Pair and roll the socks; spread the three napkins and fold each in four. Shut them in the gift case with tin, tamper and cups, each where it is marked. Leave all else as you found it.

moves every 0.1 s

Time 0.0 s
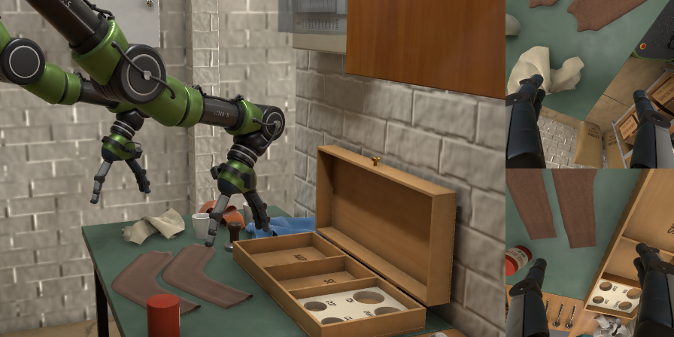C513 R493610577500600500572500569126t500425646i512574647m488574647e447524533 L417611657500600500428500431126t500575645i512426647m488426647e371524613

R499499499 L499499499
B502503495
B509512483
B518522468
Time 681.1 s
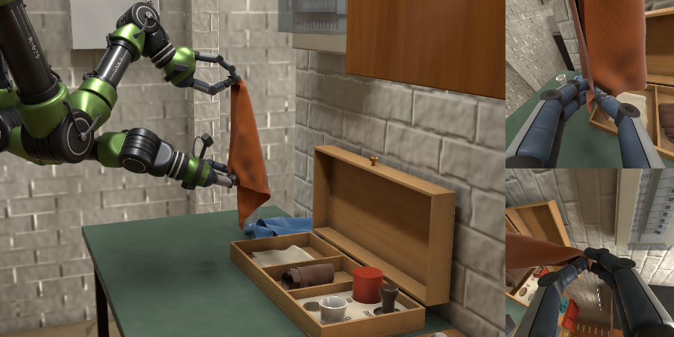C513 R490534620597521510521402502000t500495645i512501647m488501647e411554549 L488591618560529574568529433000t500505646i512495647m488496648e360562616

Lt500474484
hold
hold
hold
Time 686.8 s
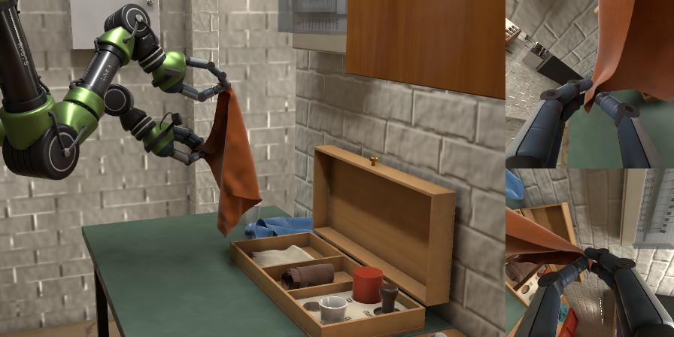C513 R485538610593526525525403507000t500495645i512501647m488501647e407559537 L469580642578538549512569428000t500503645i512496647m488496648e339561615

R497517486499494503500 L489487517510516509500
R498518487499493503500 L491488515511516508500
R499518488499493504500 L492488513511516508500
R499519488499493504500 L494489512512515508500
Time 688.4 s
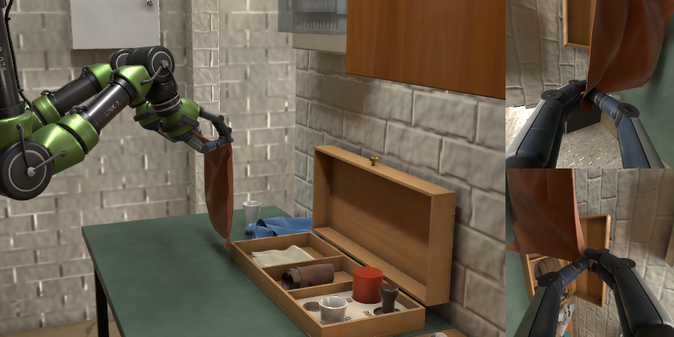C513 R486566601573546550538411526000t500495645i512501647m488502647e400562519 L465571654588546512455588489000t500502645i512497646m488495648e352562614

R501509499 L499499501506507502500
R500505499499498501500 L499500500504504501500
hold
hold
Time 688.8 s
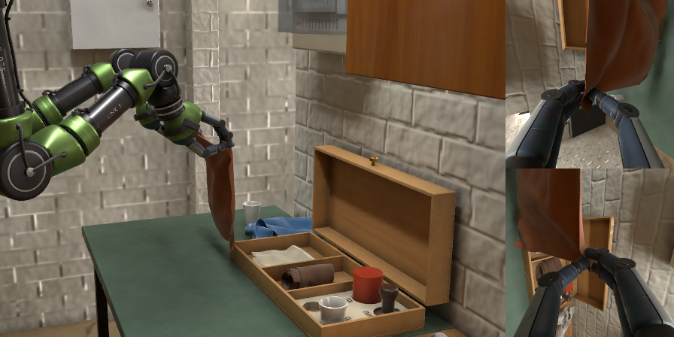C513 R486568601571547552538412528000t500495645i512501647m488502647e400562518 L465571654588547510453588495000t500502645i512497646m488495648e353562615

L499499499
hold
hold
hold
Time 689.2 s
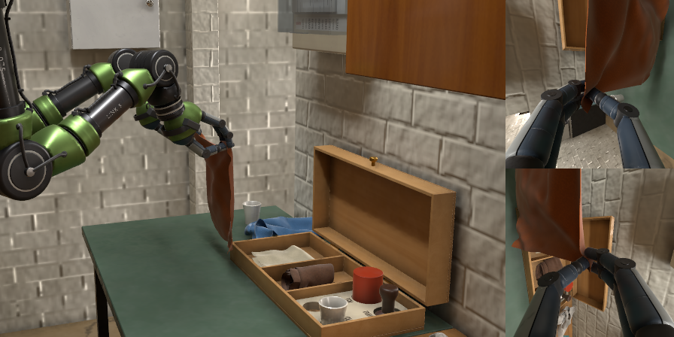C513 R486568601571547552538412528000t500495645i512501647m488502647e400562518 L465571654588547510453588495000t500502645i512497646m488495648e353562615

hold
hold
L499499499500501500500
hold
hold
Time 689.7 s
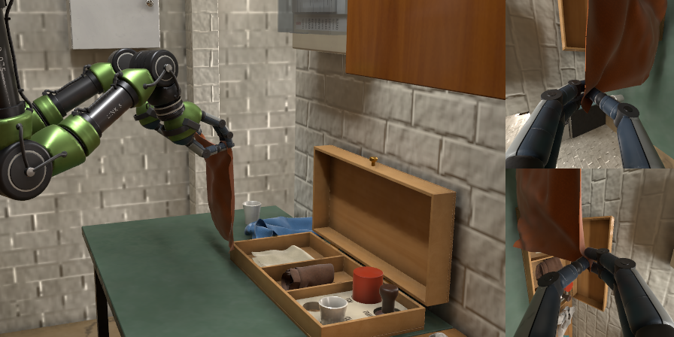C513 R486568601571547552538412528000t500495645i512501647m488502647e400562518 L465571654588547509453588495000t500502645i512497646m488496648e353562615

hold
R499504499 L499504500
R498510498500500501500 L498510499
R496518497 L496519499500500501500
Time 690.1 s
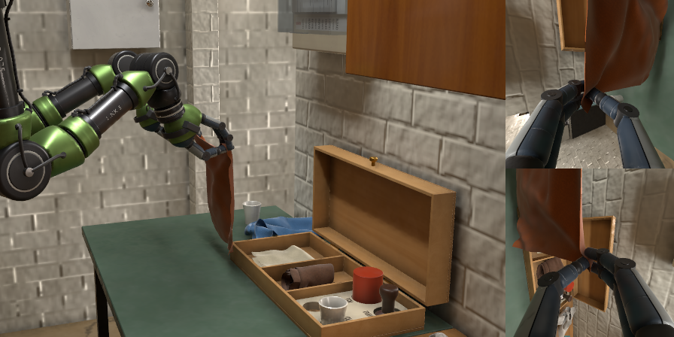C513 R486570601571547552538412528000t500495645i512501647m488502647e400562518 L465573654588547509453588495000t500502645i512497646m488496648e353562615

R495523497499500501500 L494524498
R493527496499500502500 L492527497500500502500
R491528496498500502500 L491528497500500503500
R488528495498500502500 L489528496500500503500
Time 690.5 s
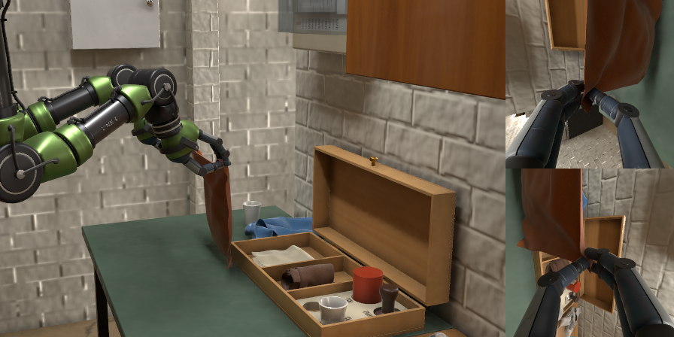C513 R484579599570550551540413529000t500495645i512501647m488502647e397562515 L463582653586550509451587495000t500502645i512497646m488496648e349562613

R486527494498500502500 L488527495500500503500
R484525493498500503500 L486525494500500503500
R483525493 L485525494500500503500
R482524493498499503500 L484524494500501503500
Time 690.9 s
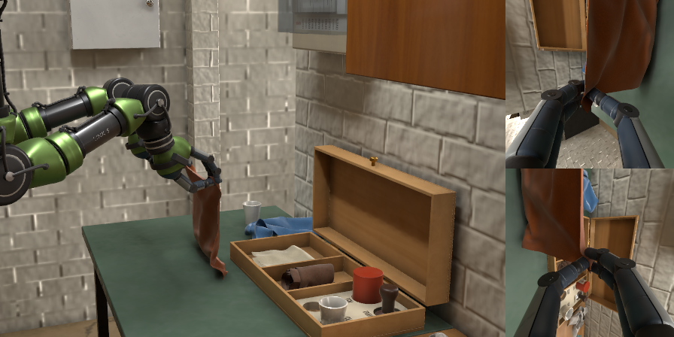C513 R479588598569553550543415531000t500495645i512501647m488502647e394562511 L459591652585552509448585495000t500502645i512497646m488496648e345561611

R482524492498498503500 L483523494500501504500
R482523492498498503500 L483522493500502504500
R481523492498498503500 L482522493500502504500
R480522492498498503500 L481522493500502504500
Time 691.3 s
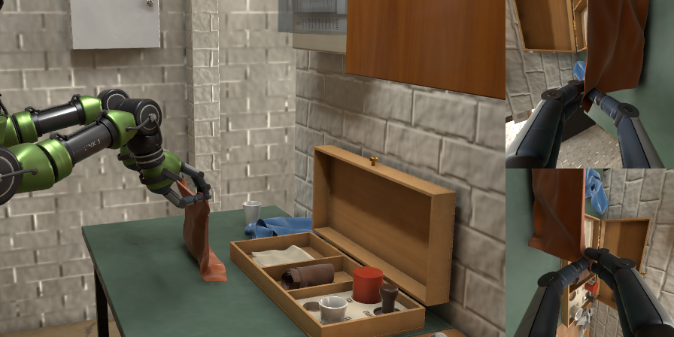C513 R473596595566556550545417534000t500495645i512501647m488502647e391562507 L453599650582556507444583496000t500502645i512497646m488495648e340560609

R479522492498498503500 L481521493500502504500
R479522491497498503500 L481520492500502504500
R479522491497498503500 L481520492499502504500
R479522491497498503500 L481520492500502504500
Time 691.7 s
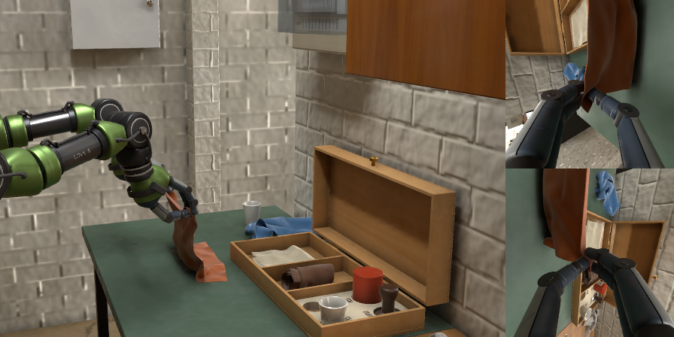C513 R466604593563560549547420537000t500495645i512501647m488502647e388561503 L447607647580560505440580496000t500502645i512497646m488495648e336559606

R480522492498498503500 L480521493500502504500
R480522492498498503500 L481521493500502503500
R480522492498497503500 L481522493500502504500
R480523492498497503500 L481522493500503504500
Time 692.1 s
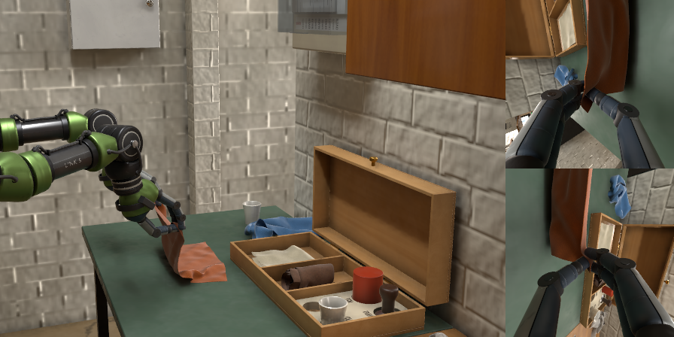C513 R459612590559563549549423541000t500495645i512501647m488502647e386561499 L441614645577564503437577498000t500502645i512497646m488495648e333558604

R481523492498497503500 L481521493500503504500
R481523492497497503500 L481522493500503504500
R481522492497497503500 L481521493500502503500
R480522491497497503500 L481521493500502503500
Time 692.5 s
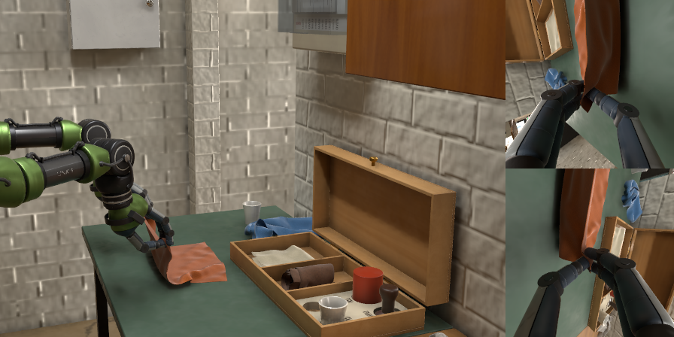C513 R453620588556567549550426544000t500495645i512501647m488502647e385560496 L434622642574567500433574500000t500502645i512497646m488495648e330557602

R480522491498498503500 L481521492500502504500
R480523492497498503500 L481521493500503504500
R480522492497497503500 L481521493500503504500
R480523492497497503500 L480520493500503504500
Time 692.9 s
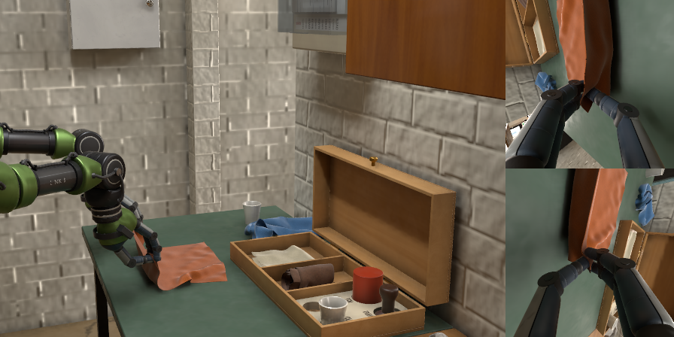C513 R446627585552570549551429548000t500495645i512501647m488502647e384559493 L428629640571570498430571502000t500502645i512497646m488495648e327556600

R480522491497497503500 L480520493500503504500
R480522491497497503500 L480519493501503504500
R480521492497497503500 L480519493501503505500
R479521491497497503500 L479518492501503505500
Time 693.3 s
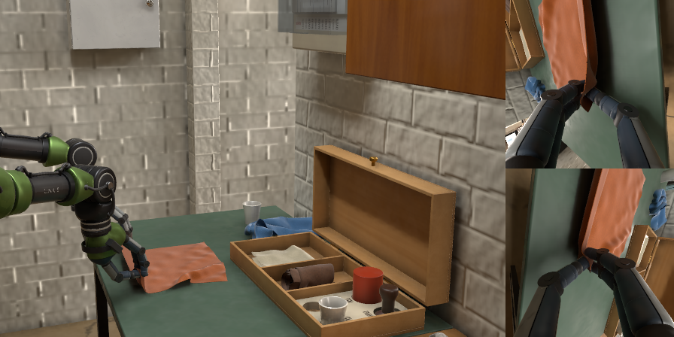C513 R439635582548573548552432552000t500495645i512501647m488502647e384559491 L421636637568574496427568504000t500502645i512497646m488495648e325555599

R479519491497498503500 L479517492500502505500
R481516492497499503500 L481514493500501504500
R485512494 L485510494
R491507496 L491506497
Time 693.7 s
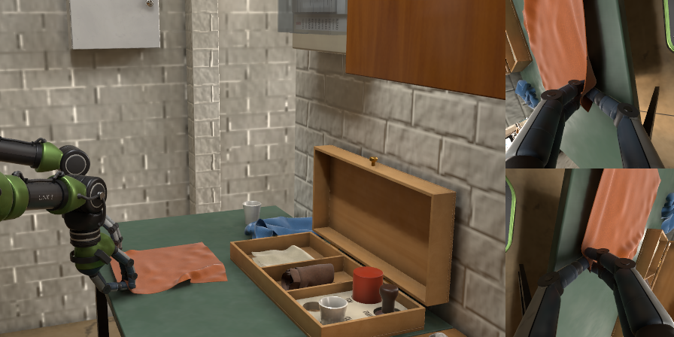C513 R433640580546576546553435554000t500495644i512501647m488502647e385558489 L415640635565576496424565505000t500502645i512497646m488495648e323554598

R495503497499499501500 L495503498500500501500
hold
Lt500478486
hold
L500499501
Rt500520489i500484491m500483490 Lt500481488i500515492m500521489
R500498500t500507495i500496496m500495495 L500498501t500494495i500504496m500508494
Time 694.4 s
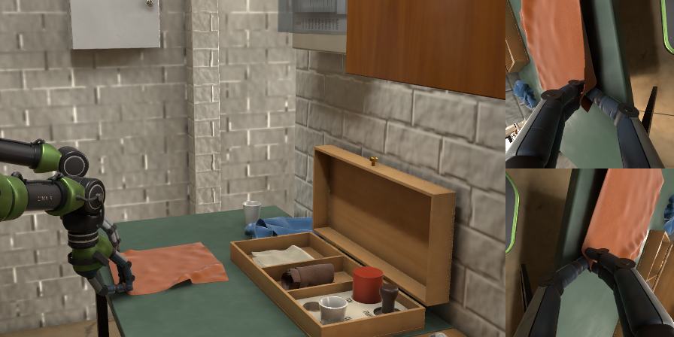C513 R432641580545577546553436555000t500495645i512501647m488502647e385558488 L414641635564577496423564505000t500502644i512497646m488495648e323554598

R500497500t500493500i500510499m500510499 L500497500t500510500i500492500m500493499
R501496500t500487501i500512499m500512499 L500496500t500515501i500488500m500488499
Rt500485502i500514500m500514500 Lt500517503i500488501m500488499
R500497501t500490502i500510501 L500497500t500511502i500492501
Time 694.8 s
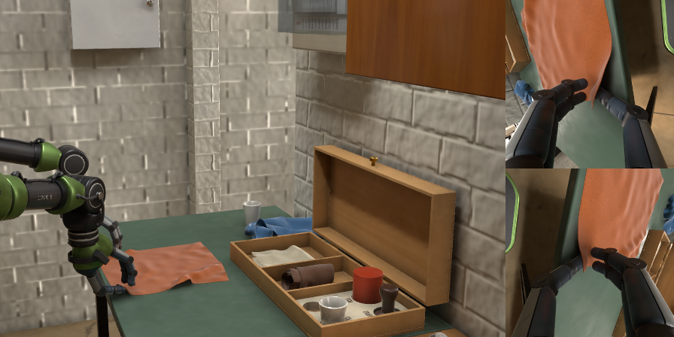C513 R432640580545577546553436555010t500485645i512512646m488512646e385558488 L414640635564577496423564505011t500514645i512487646m488486647e322554597

R498498499t500497501i500505501m500504501 L498498501500499501500t500503501i500497501m500497500
R495499496t500501500i500501500 L494498502500495502500t500499500
R492499491500501501500i500499500m500499500 L489499504500491504500m500501500
R488499486499502501500 L484499508500486506500
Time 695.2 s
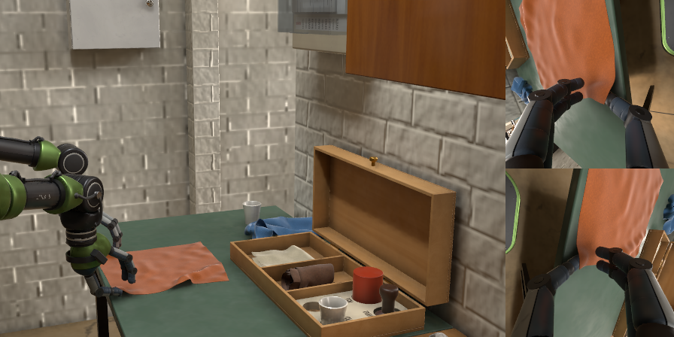C513 R431640578545577546553436555017t500482646i512517646m488517647e385558487 L413640636562578498422562502017t500517646i512484647m488483647e322553597

R486498483498504502500 L481498511500483508500
R487497482497505504500 L481496514499482509500
R490492486495508505500 L485492514498482509500
R494486491494511507500 L491487513498482510500
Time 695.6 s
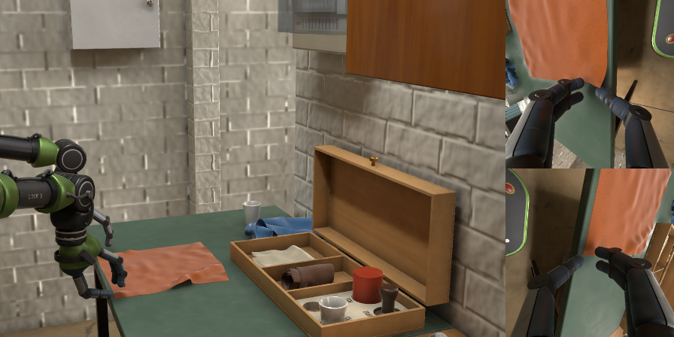C513 R427639573544580541559440554016t500483645i512516646m488516646e384556483 L406638640554584509418555485016t500517646i512484647m488484647e322553595

R497482496494512507500 L497484511498483510500
R499482499495510506500 L501484507498487508500
R500486500496507504500 L502488504498491505500
hold
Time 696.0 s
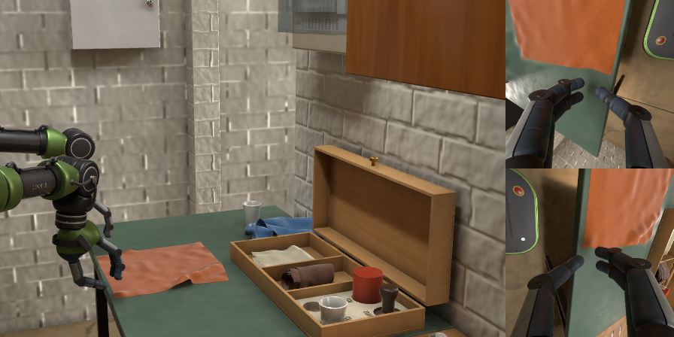C513 R426633571543585531569448550016t500483645i512516646m488516646e385557484 L406634643544589516417546470016t500517646i512484647m488484647e324554597

L501496500500498501500
L500498500
hold
hold
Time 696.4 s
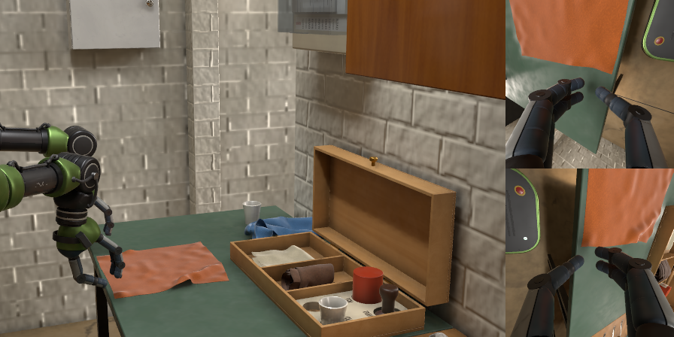C513 R426632571542586529570448549016t500483645i512516646m488516646e385557485 L406633643542589516417545468016t500517646i512484647m488484647e324554598

L500500500
hold
R500500501 L500501500
R501500502 L501501501
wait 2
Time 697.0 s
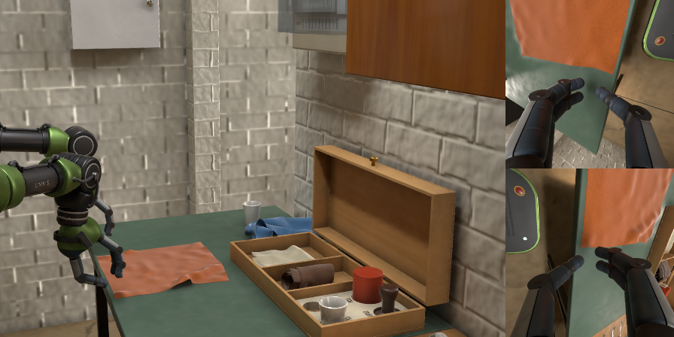C513 R426632572542586529570448549016t500483645i512516646m488516646e385557485 L406633644543589516417546468016t500517646i512484647m488484647e325555598

hold
hold
R499499501500502502500t500491500i500509500m500509500 L502498500499498501500t500508500i500492500m500492500
R499497502500505503500t500490500i500510500m500510500 L504496501498496501500t500510500i500490500m500490500
R499494503499509504500 L509493502497493502500
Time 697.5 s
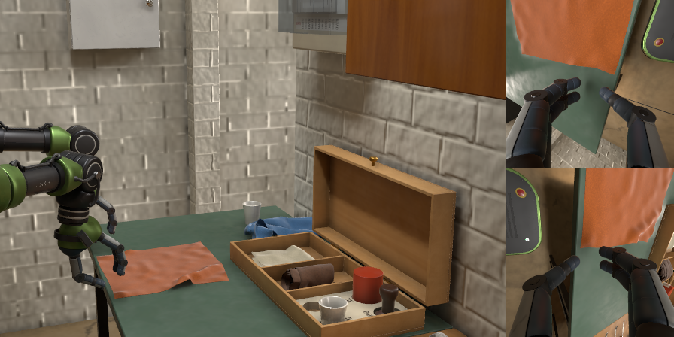C513 R426632572542587528573450547031t500475646i512523646m488523646e385558486 L407632644541590516417544465030t500524646i512477647m488477647e326555599

R499492505499512505500 L512491503496490503500
R499491507499515507500 L517489503495487504500
R499490509499518509500 L520488503494485504500
R499490511500520509500 L523488503494483504500
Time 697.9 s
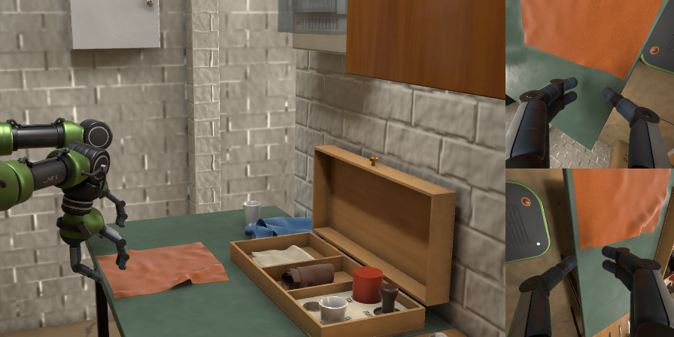C513 R426629575539590520584457533036t500473646i512526646m488526647e386559490 L413629645535592517422539451036t500527646i512474647m488474647e331558603

R499491511500520509500 L524490503493482504500
R499493512502520509500 L525492502493482504500
R498496512503521509500 L526495502493482503500
R498497513504521509500 L526497501492482503500
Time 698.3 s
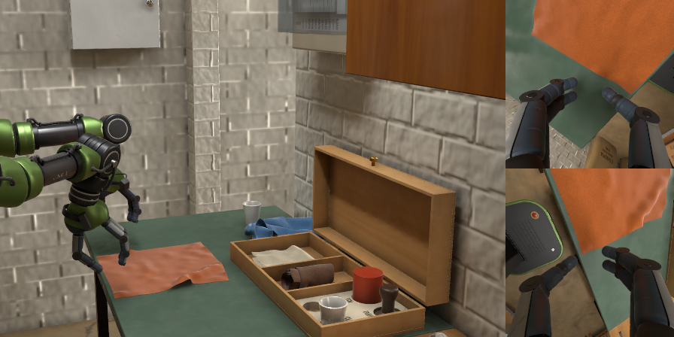C513 R425627579533594513593466511036t500473646i512526646m488526647e387560495 L421626646527595516433531432036t500527646i512474647m488474647e340560608

R498499513504521509500 L527498500492482503500
R498499514504521509500 L528499498492482503500
R498499515504521509500 L529499497493482502500
R497500516503521508500 L530499495493482502500
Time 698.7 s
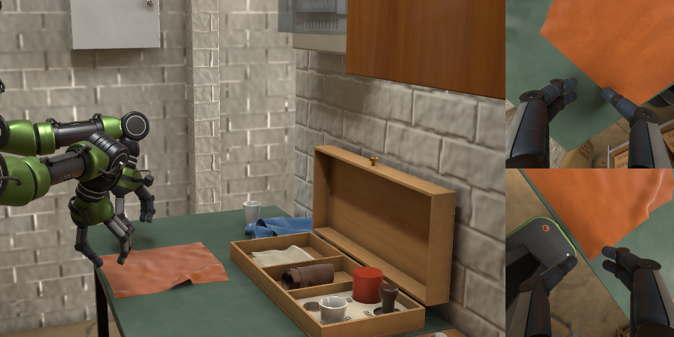C513 R425627583526596509596476486036t500473646i512526646m488526647e388561499 L431626645521597513449522417036t500527646i512474647m488474647e350562613

R496500517503521508500 L531499494493482502500
R496499518503521508500 L532499493493482502500
R496500518503521508500 L532499493493482502500
R497500518503521507500 L532499492494482503500
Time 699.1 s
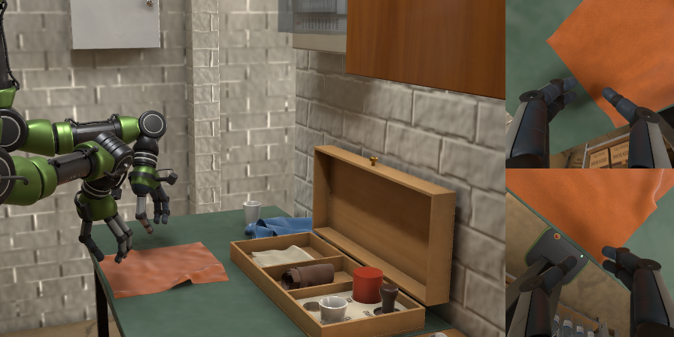C513 R424627590519598507591485461036t500473646i512526646m488526647e390561502 L442626643515598509467514407036t500527646i512474647m488474647e360562618

R497500518503521507500 L532499491494482503500
R497500518502521506500 L532499490494481503500
R497500518501522506500 L532499490495481502500
R497500518501522506500 L532499489495481503500
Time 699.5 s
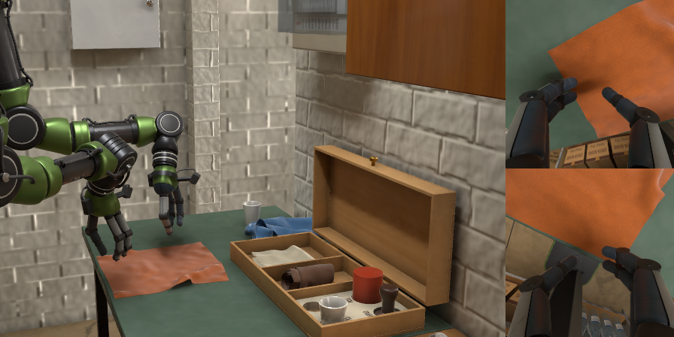C513 R423627596513599504579492439036t500473646i512526646m488526647e392562505 L453626640509599506488507401036t500527646i512474647m488474647e369561622

R496501517501522506500 L531500489496481503500
R497502516501522506500 L531501489496481503500
R497504517500522506500 L530504488497481503500
R497507517499522505500 L529508487498481503500
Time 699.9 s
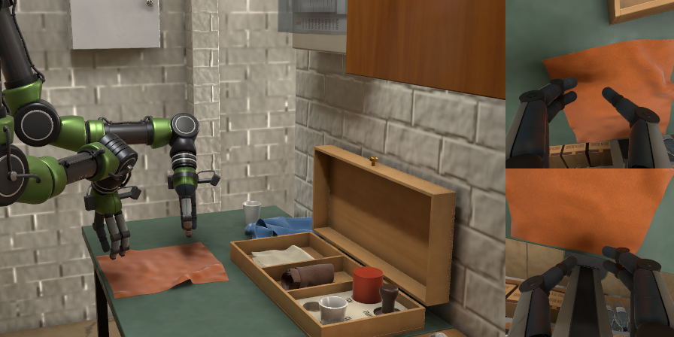C513 R422628602506600502561497421036t500473646i512526646m488526647e393562508 L463627636504600503510503401036t500527646i512474647m488474647e377560624

R497510517499521505500 L529511486498481503500
R498511515498520504500 L526512487498482502500
R498511513499517503500 L522512488499485501500
R498509509499513502500 L517511490499488501500
